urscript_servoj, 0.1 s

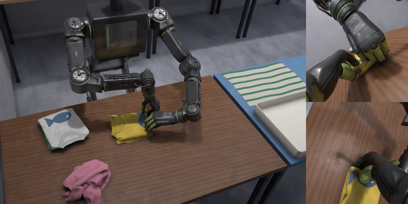R joints 76 11 -86 90 75 -82 9, 409 28 34, -17 -44 -88, 30 83 -47, 6, tips 15 39 122, 21 60 124, 4 61 124, -12 59 122, -28 60 109. L joints 62 17 -63 47 126 -83 -94, 510 21 34, -17 -47 -87, 30 81 -50, 5, tips 16 -40 123, 21 -60 125, 4 -62 124, -13 -57 121, -28 -59 109. Torso joints 335. Base. Camera 1447 -396 1138, -67 30 -68, 36 93 6
servoj([1.3240, 0.1967, -1.5079, 1.5791, 1.3121, -1.4317, 0.1534]) # right
rq_move(238) # right
set_thumb([0.015, 0.039, 0.122]) # right
set_index([0.021, 0.060, 0.124]) # right
set_middle([0.004, 0.061, 0.124]) # right
set_ring([-0.012, 0.059, 0.122]) # right
set_little([-0.028, 0.060, 0.109]) # right
servoj([1.0783, 0.3038, -1.1012, 0.8178, 2.2025, -1.4534, -1.6421]) # left
rq_move(241) # left
set_thumb([0.016, -0.040, 0.123]) # left
set_index([0.021, -0.060, 0.125]) # left
set_middle([0.004, -0.062, 0.124]) # left
set_ring([-0.013, -0.057, 0.121]) # left
set_little([-0.028, -0.059, 0.109]) # left
set_torso([0.335])
set_base([0.000, 0.000, 0.0000])

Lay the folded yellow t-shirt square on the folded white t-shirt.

servoj([1.3552, 0.2155, -1.4801, 1.6102, 1.3440, -1.4682, 0.1603]) # right
rq_move(255) # right
set_thumb([0.017, 0.044, 0.120]) # right
set_index([0.021, 0.056, 0.123]) # right
set_middle([0.004, 0.060, 0.123]) # right
set_ring([-0.012, 0.058, 0.122]) # right
servoj([1.1025, 0.3184, -1.1028, 0.8752, 2.2121, -1.4383, -1.5840]) # left
rq_move(255) # left
set_thumb([0.016, -0.047, 0.120]) # left
set_index([0.021, -0.053, 0.123]) # left
set_middle([0.004, -0.060, 0.124]) # left
set_ring([-0.013, -0.057, 0.122]) # left
set_little([-0.027, -0.058, 0.109]) # left
set_base([0.000, 0.000, 0.0001])
